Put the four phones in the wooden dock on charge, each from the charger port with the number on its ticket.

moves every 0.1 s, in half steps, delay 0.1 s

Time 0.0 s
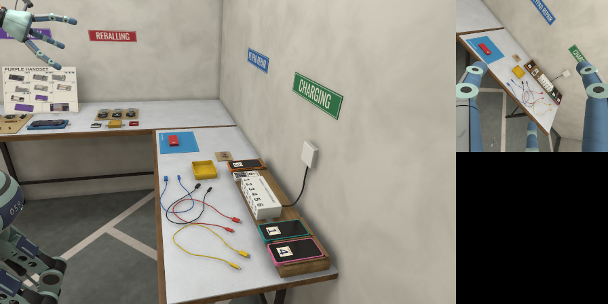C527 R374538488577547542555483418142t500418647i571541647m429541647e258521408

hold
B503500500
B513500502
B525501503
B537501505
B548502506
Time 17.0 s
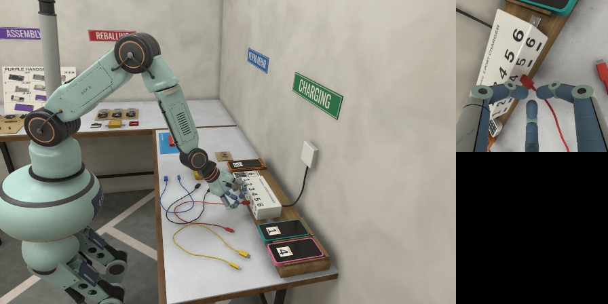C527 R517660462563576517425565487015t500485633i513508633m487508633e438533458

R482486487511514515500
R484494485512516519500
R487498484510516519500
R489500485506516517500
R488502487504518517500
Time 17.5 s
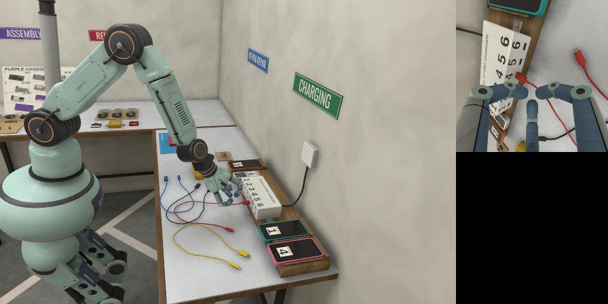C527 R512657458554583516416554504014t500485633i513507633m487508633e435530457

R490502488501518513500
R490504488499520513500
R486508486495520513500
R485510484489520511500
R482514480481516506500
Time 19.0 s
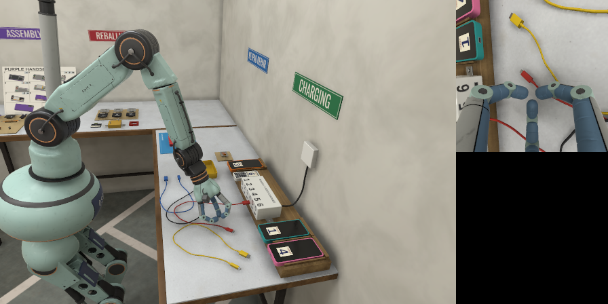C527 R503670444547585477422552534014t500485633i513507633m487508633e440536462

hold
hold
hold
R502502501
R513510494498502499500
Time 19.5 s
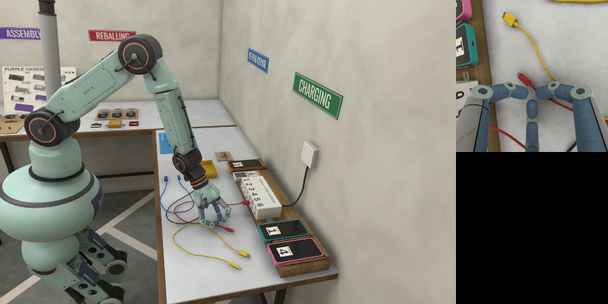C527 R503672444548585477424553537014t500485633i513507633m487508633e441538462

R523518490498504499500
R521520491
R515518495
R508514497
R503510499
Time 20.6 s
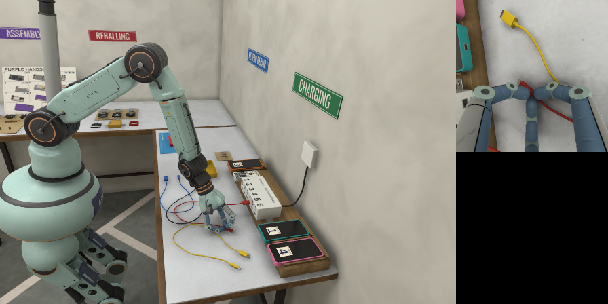C527 R508677442547585476424553538006t500489633i509505633m490505633e445543461

Rt500505500i495498500m505498500
Rt500501499i498500499m502500499
Rt500502498i496498496m505498496
Rt500502497i495498495m506498495
R503500499
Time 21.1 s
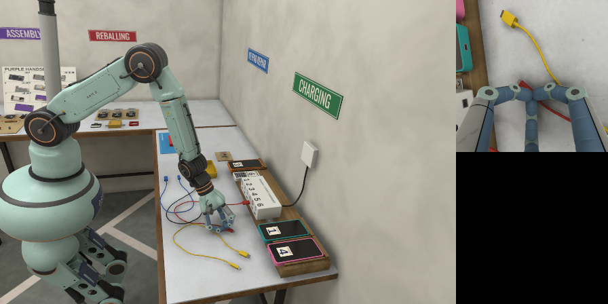C527 R508677442547585476424553538002t500492632i509504633m491504633e445543461

R501496498m505498496
R500490500t500502499i494497496m506498496
R499484502
R500478500
R500472500
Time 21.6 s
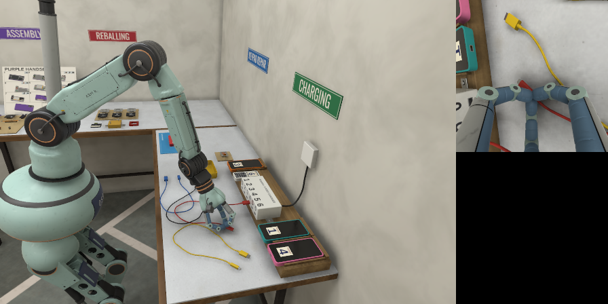C527 R508674442548585476425553538001t500493632i508504633m492504633e443540461

R500464500
R499458502
R500466500
R500484500
hold
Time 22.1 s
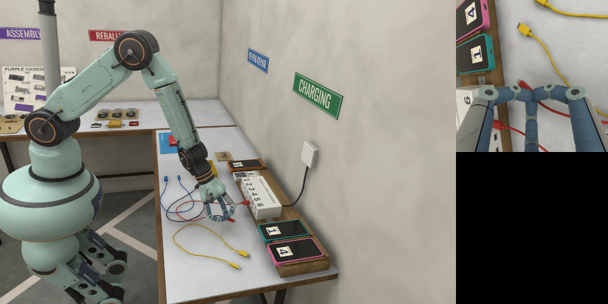C527 R508665442548585476425553538001t500493632i508504633m492504633e439534462

hold
R499480491497496501500
R501458481496492500500
R503452458497488503500
R507458436500488506500
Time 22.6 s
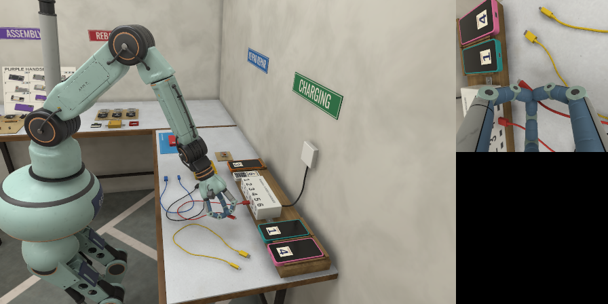C527 R508658437548585477422553533001t500493632i508504633m492504633e435530459

R510470416509498504500
R511480404518506503500
R511492397520500503500
R511500404516490504500
R510508418506478502500
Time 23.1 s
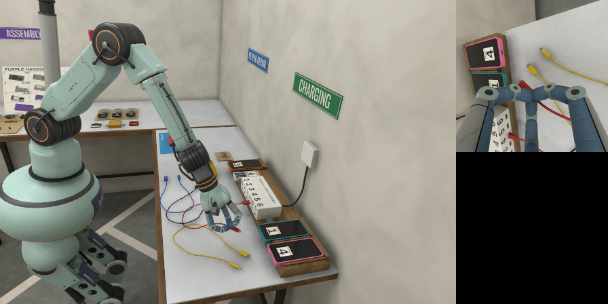C527 R511654412545589490419546536001t500493632i508504633m492504633e433531443

R508512439498470499500
R510516450495466496500
R512522457495466496500
R519530467496466494500
R527532478497466492500
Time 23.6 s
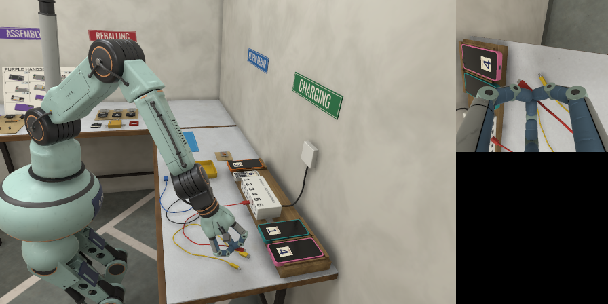C527 R514660399549587503413548509001t500493632i508504633m492504633e436540431

R535532492495466490500
R539530504495468490500
R543526512495472490500
R544522514495476490500
R540516513497486492500
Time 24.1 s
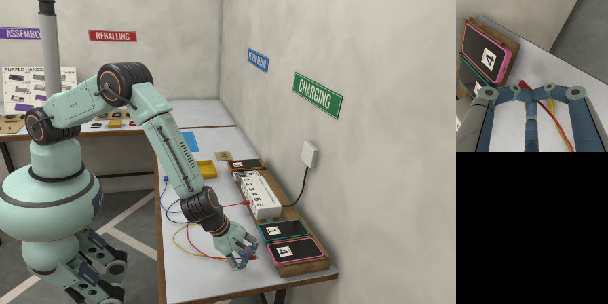C527 R525667401554583514419556483001t500493632i508504633m492504633e441552426

R532510510498492495500
R518504505
R506500502501500498500
hold
hold
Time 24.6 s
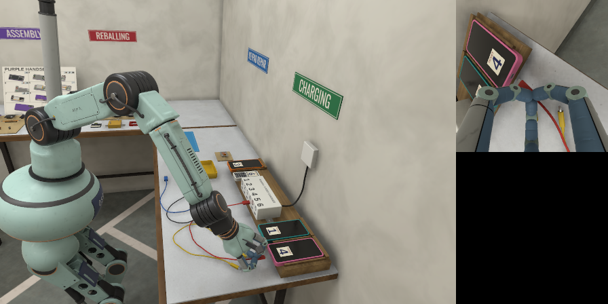C527 R530668402556582515421558480001t500493632i508504633m492504633e443555426

R504500501498500499500
R507500503499500497500
R511500504
R511498504
R509498504
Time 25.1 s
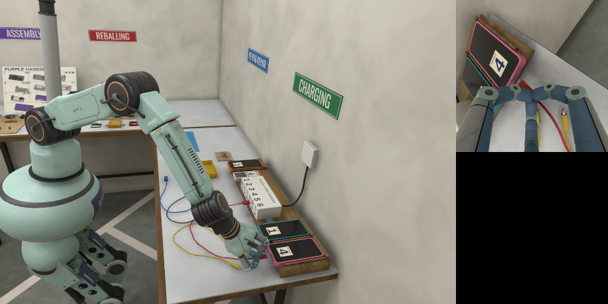C527 R532668403557581515422558479001t500493632i508504633m492504633e444556427

R510500502
R508500501
R508500501
hold
R504500501499502497500
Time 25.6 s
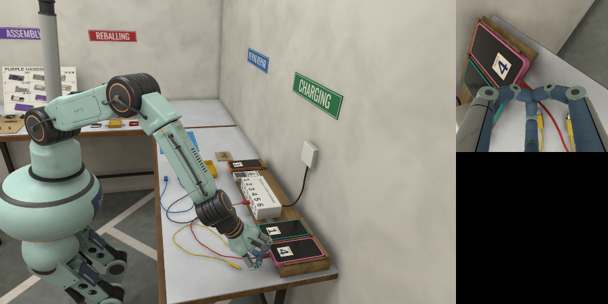C527 R534668403557581515422558479001t500493631i508504633m492504633e445557427

hold
R502500501500500500500
Rt500502499i494497496
hold
hold
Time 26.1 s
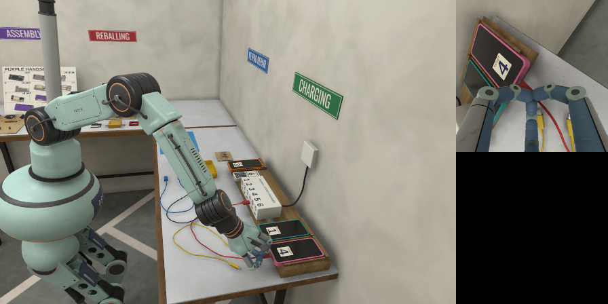C527 R534668403557581514422559480001t500493632i508504633m492504633e445556427

R508500501
R512500502
R516500504
R518500505
hold
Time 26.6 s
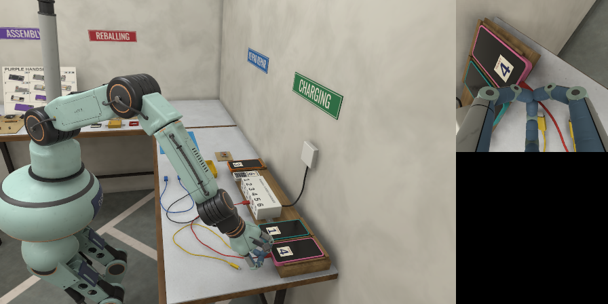C527 R535668403557581514422559480002t500494631i508506633m491506633e445557427

hold
hold
hold
hold
hold
hold
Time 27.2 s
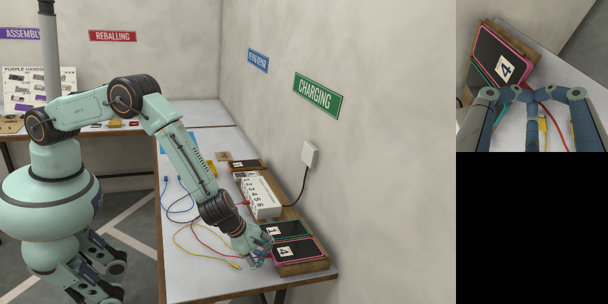C527 R535668403557581514422559480002t500494631i508506633m491506633e445557427

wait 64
R509502504
hold
hold
hold
hold
hold
hold
hold
hold
hold
hold
hold
hold
hold
hold
hold
hold
hold
hold
hold
hold
hold
hold
R504502501i495496497m506496497
R500502500t500497501i499498498m502498498
R498502499t500492501i503500499m498501499
R497502501t500491502i505502500m496502500
R492500499t500494501i505502500m495502500
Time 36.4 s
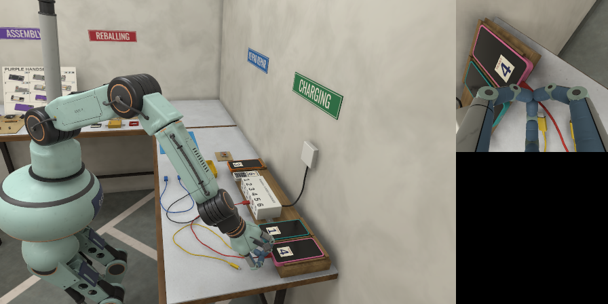C527 R535668404557581514422559480006t500489632i509506632m490506632e445557427

R486496497m497501500
R482486495i501501500
R481474495
R477466500501506503500
R474464505502512505500
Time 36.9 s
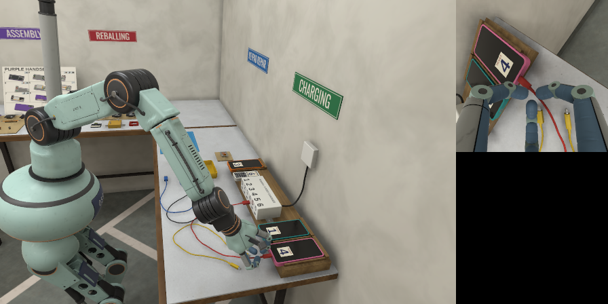C527 R531664402557581514422559480014t500485633i513508632m487507632e442551428

R474472512503520510500
R477484515504528512500
R480492518506534513500
R484496520504534512500
R484500520505536510500
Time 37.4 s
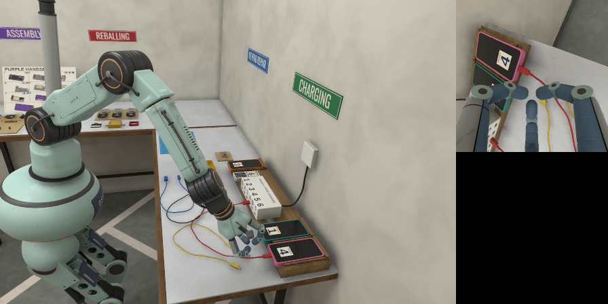C527 R524659406552586504414551502014t500485633i513508632m487507632e439542435

R484504520503536508500
R484506520503536503500
R483506521502534501500
R483510521497526501500
R484512524492514499500
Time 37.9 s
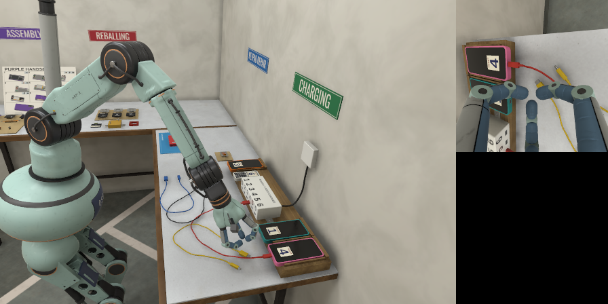C527 R520660411547588490418548531014t500485633i513508632m487507632e439538442

R481514521488510498500
R479516522488512498500
R479532526488514493500
R481546527489518489500
R493546519496518488500
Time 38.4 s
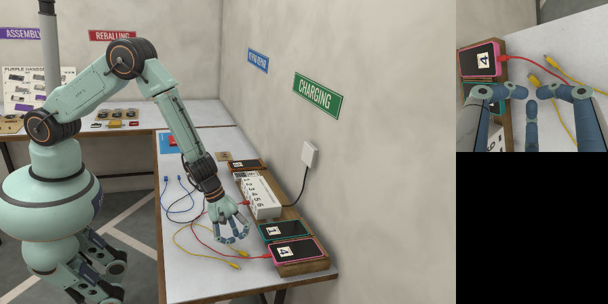C527 R515666417548584475424554535014t500485633i513508632m487507632e442540449

R500536504501516492500
R503520499503508497500
hold
hold
R509508493
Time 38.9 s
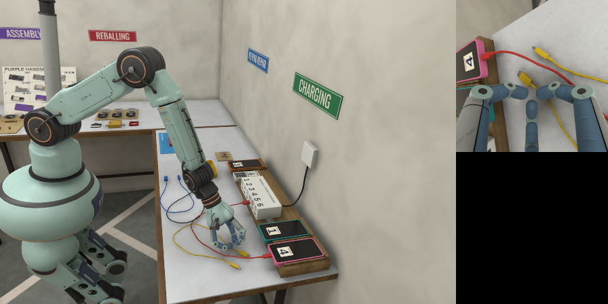C527 R515672418549582470430557542014t500485633i513508632m487507632e444544449

R519518484
R518522486
R512518492
R508512497
R503510499
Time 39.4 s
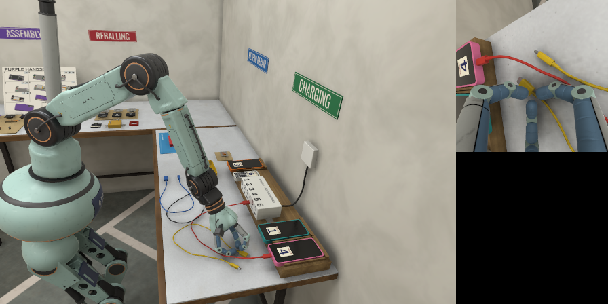C527 R519676416549582471430557542014t500485633i513508632m487507632e447549447

R503506499
Rt500505500i496498501m504499501
hold
R503504499t500505500m504499500
Rt500505500i495498500m505498500
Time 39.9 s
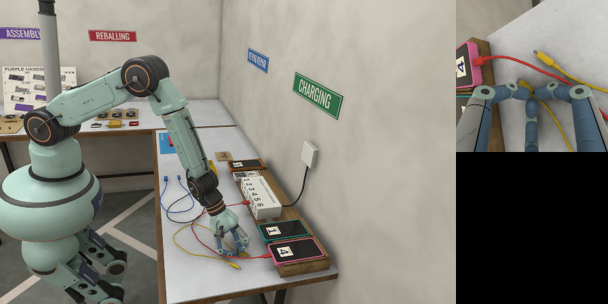C527 R519677415549582471430557542007t500489633i511505633m489505633e447549447

Rt500505500i495498500m505498500
Rt500500499i499500499m501500499
Rt500502498i496499497m504499497
Rt500503497i495498495m505498495
hold
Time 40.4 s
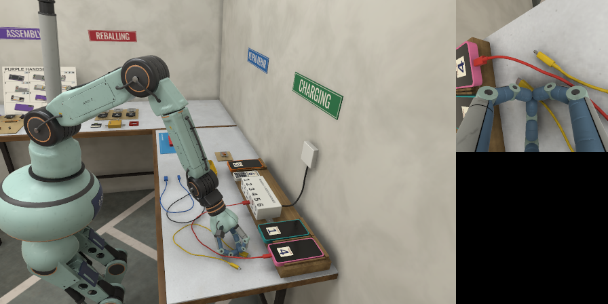C527 R519677415549582471430557542002t500492632i508504633m491504632e447549447

R500498500t500502499i495498497
R500492500
R500486500
R500480500
R500476500
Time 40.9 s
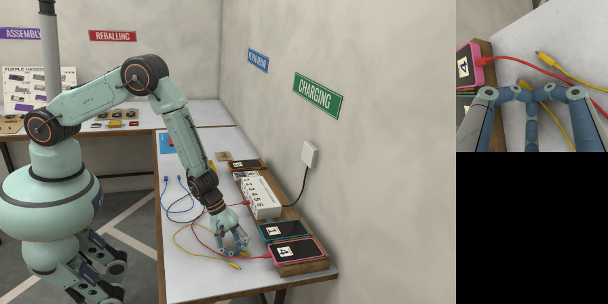C527 R519675415549582471430557542001t500493631i508504632m491504632e446547448

R500468500
R500460500
R498460499
R500474500
hold
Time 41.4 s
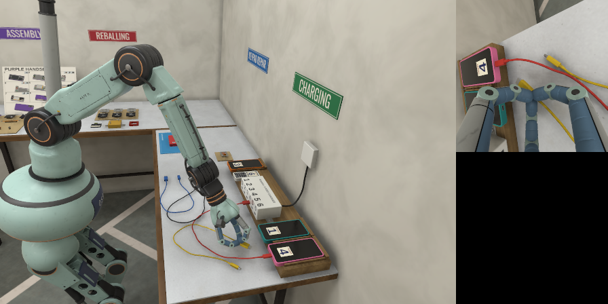C527 R519666415549582471430557542001t500493631i508504632m491504632e442541449

hold
hold
R497480507499496502500
R493460519500488504500
R487456540509482505500
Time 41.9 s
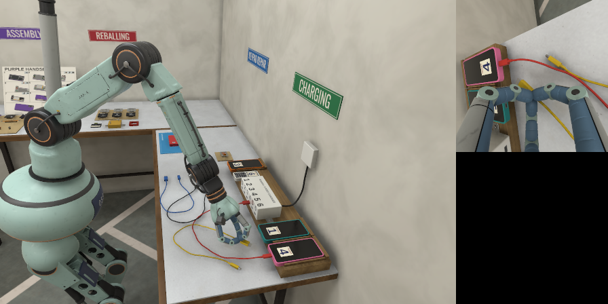C527 R519662417549582472428557540001t500493631i508504632m491504632e440537450

R482464558516480508500
R481474566522478509500
R483486562522478509500
R487494551518476505500
R492502538511472500500
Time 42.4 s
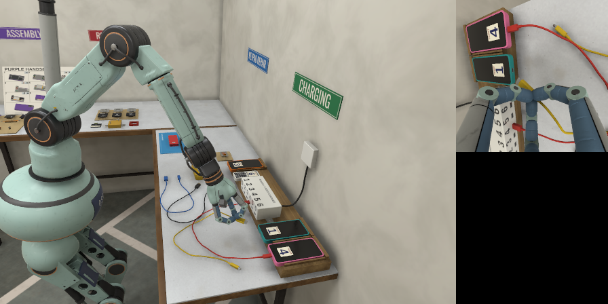C527 R514655433547588494418546533001t500493631i508504632m491504632e434530452

R494506528506472496500
R495508524502474494500
R499508521498476493500
R499512521497476492500
R501516520495476490500
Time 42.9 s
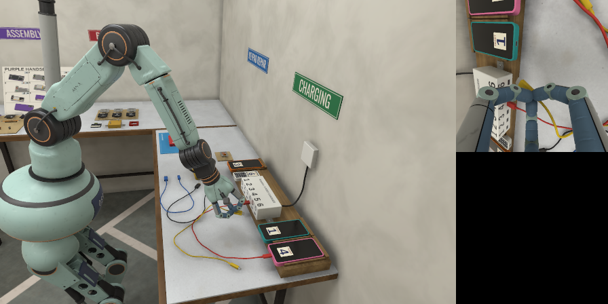C527 R513657440550586508414549514001t500493631i508504632m491504632e435531451

R504518519493476489500
R509520516492478488500
R511524515490480488500
R518528513490480488500
R524528511490484488500
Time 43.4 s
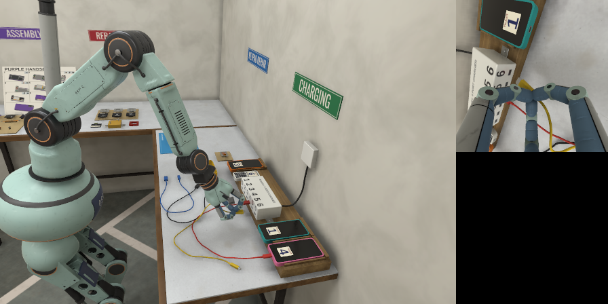C527 R516662445557581513419558493001t500493631i508504632m491504632e439536450

R529522509493490491500
R527514508498494495500
R515508506
R506502502
hold
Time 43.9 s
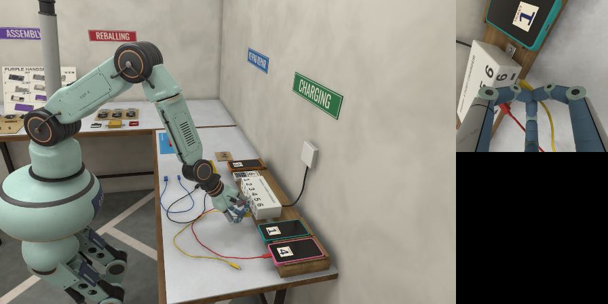C527 R522667447561578514423562485001t500493631i508504632m491504632e443541451

hold
R506498500501498503500
R511496500503496508500
R511496500
R510498502
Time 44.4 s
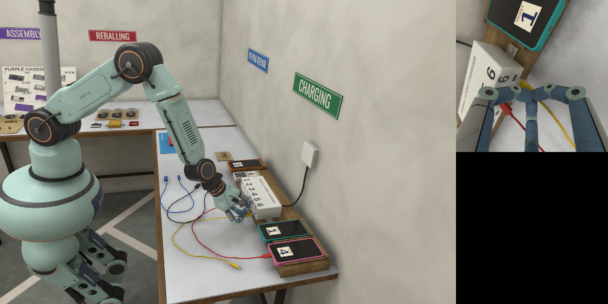C527 R523666447558580516422560484001t500493631i508504632m491504632e443541450

R509500504
R507500503
hold
hold
R510500502
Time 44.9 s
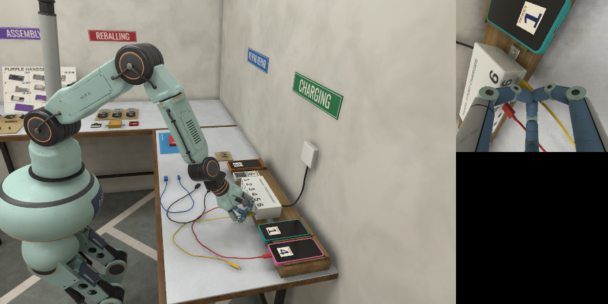C527 R524666448558580516421560484001t500494631i508505632m491505632e443542450

R514498503
R516498504
R518498505
R519498505
R522500504
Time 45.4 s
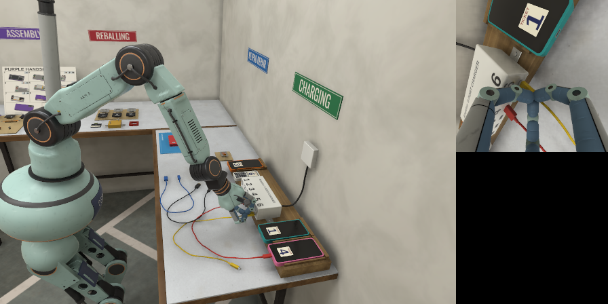C527 R526666448557580516421560484002t500495630i508507632m491507632e444542451

R518502505
hold
R514500503
hold
R512500502
R506502500t500497501i498496498m503495498
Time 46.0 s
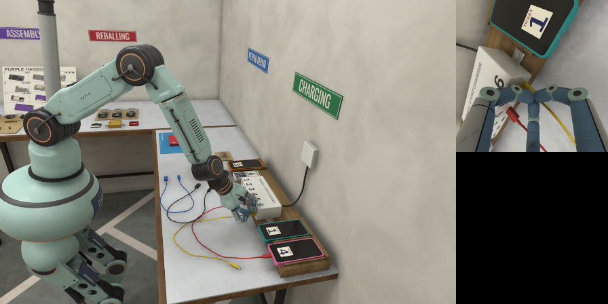C527 R527665448557580516421560484003t500495630i507508632m491509632e444543451

R500502500t500493502i502498500m499497500
R500500500t500491502i505500500m497499500
R498500499t500493502i506501501m496500501
R494498498t500495502i505501501m496501501
R491494496t500495502i502500501
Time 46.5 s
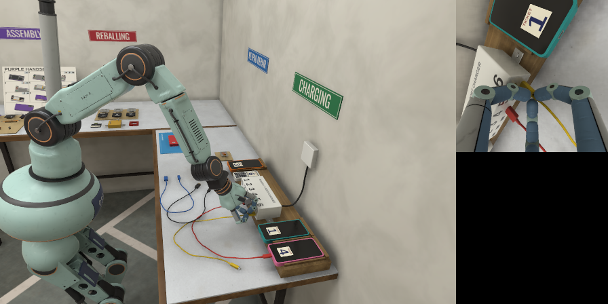C527 R526666448558580516422560484011t500488632i512507632m488507632e444542451

R484486496t500496501m499500500
R478476496t500499500
R471462502501496498500t500501500
R465454512502492494500m501500500
R457462529504484489500
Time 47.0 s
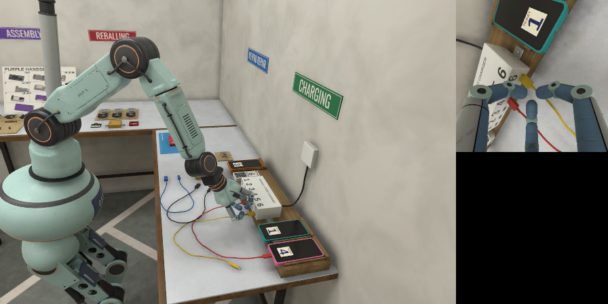C527 R521659448559579518423561483015t500484633i513507633m486507633e438534451

R452470542506474483500
R454482549507470481500
R457490550506470483500
R459496551508468486500
R462500550507466488500
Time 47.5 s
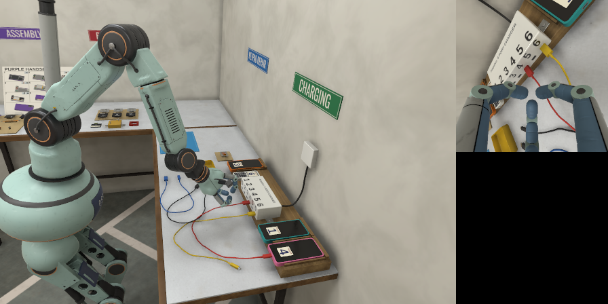C527 R509652460563568536439573470014t500485633i513507633m487507633e434530451

R460504549505464493500
R462506550501464498500
R462512550497464503500
R463516548493464506500
R466520545488466508500
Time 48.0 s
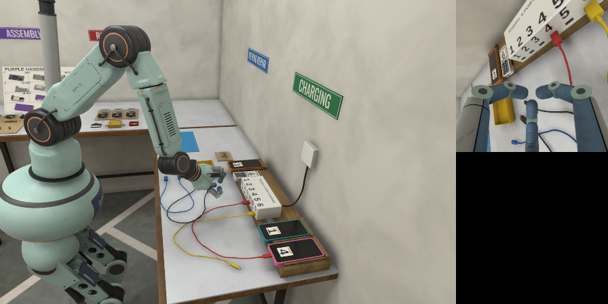C527 R498654474550566556454575452014t500485633i513507633m487507633e435531452

R469524542486470510500
R474530541481470510500
R476536540479472509500
R479546539479474509500
R485550535479478509500
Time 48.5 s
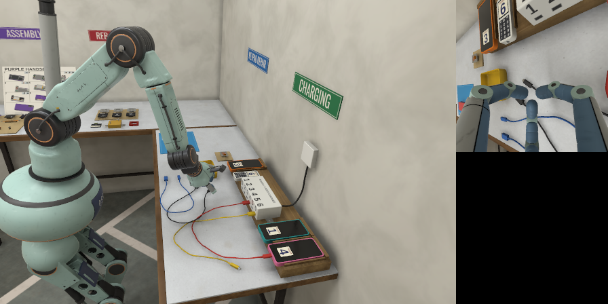C527 R489662486528579555465562430014t500485633i513507633m487507633e438534459

R489548528485482507500
R497538518490490505500
R499524508495496502500
hold
hold
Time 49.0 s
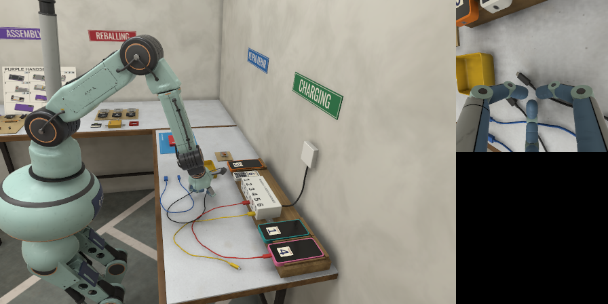C527 R487672491518585549471552420014t500485633i513507633m487507633e442538463

hold
R505506515
R511514528503502499500
R510518525
R506518513
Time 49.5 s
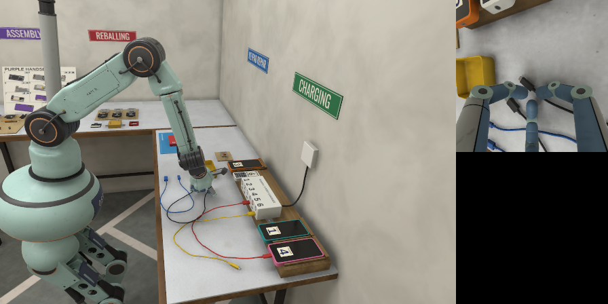C527 R489675495519585550470553421014t500485633i513507633m487507633e444541466

R503514508
R501510503
hold
R500504500t500505500i495498500m504498501
Rm504498501
R502504501500500500500t500505500i495498500m505498500
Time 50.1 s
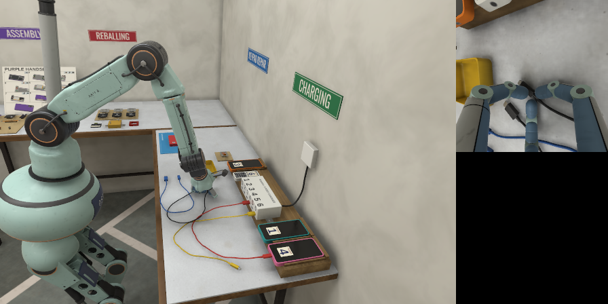C527 R489677496519585550470553421010t500487633i511506633m488505633e445542466

R502502501t500505500i495498500m505498500
Rt500505500i495498500m505498500
Rt500501499i498499498m503500498
Rt500502497i495498495m505498495
Ri494497494m507498494
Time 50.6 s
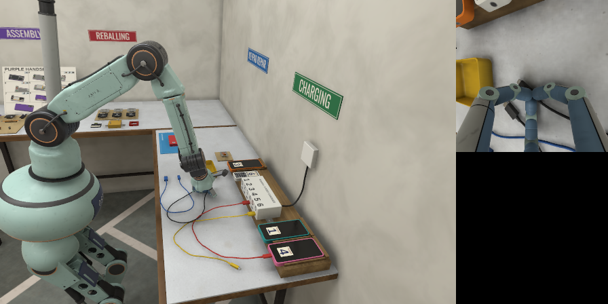C527 R489677496519585550470553421003t500492633i509504634m491504634e445543466

Rm506498495
R500496500t500502499i494498497
R500492500m506498497
R500486500
R500482500
